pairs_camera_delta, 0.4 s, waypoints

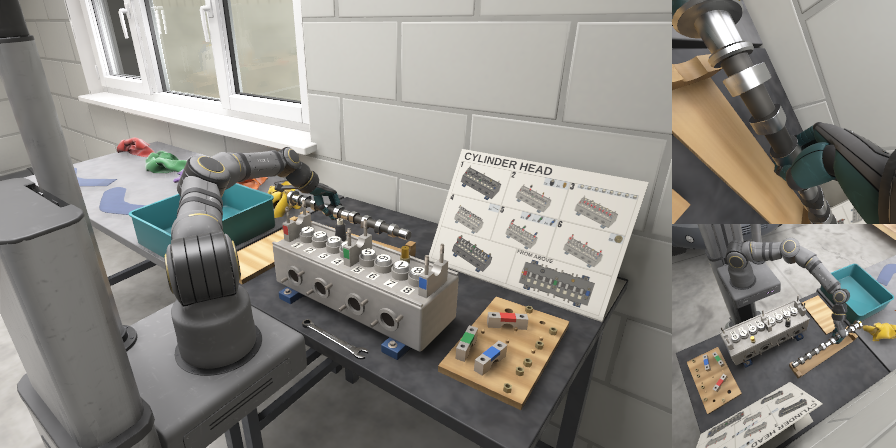R -11 -19 1352, 29 94 18, 71 -34 62, 0, tips 12 41 101, 17 48 102, 6 45 103. Base. Camera 1433, -5 -90 -44

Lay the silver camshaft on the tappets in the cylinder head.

position x=-1 y=-5 z=-4 rotation rx=-0.2 ry=+0.3 rz=-0.7 grip=+1 thumb thumb_x=+8 thumb_y=+34 thumb_z=-29 index index_x=+0 index_y=-19 index_z=-9 middle middle_x=-2 middle_y=-19 middle_z=-12 | base forward=-28 left=-26 turn_left=+0.0
